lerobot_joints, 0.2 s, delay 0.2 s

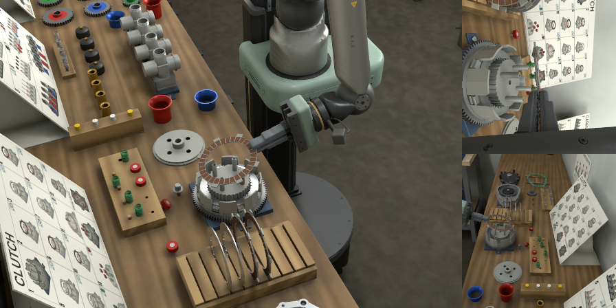R joints 14 29 9 138 -94 79 76, 374 -250 133, 0 -97 -25, 0 -25 97, 2. Torso joints 484. Base. Camera 1284 -608 1024, -69 23 -68, 36 93 -5
{"j1.pos": 14.3, "j2.pos": 28.8, "j3.pos": 9.3, "j4.pos": 137.9, "j5.pos": -93.5, "j6.pos": 78.9, "j7.pos": 75.7, "grip.pos": 2, "t1.pos": 483.9, "forward.pos": 0.0, "left.pos": 0.0, "turn_left.pos": 0.0}

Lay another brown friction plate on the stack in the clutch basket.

{"j1.pos": 14.1, "j2.pos": 31.5, "j3.pos": 8.9, "j4.pos": 137.8, "j5.pos": -94.3, "j6.pos": 79.1, "j7.pos": 78.3, "grip.pos": 0, "t1.pos": 483.9, "forward.pos": 0.2, "left.pos": 0.0, "turn_left.pos": 0.0}
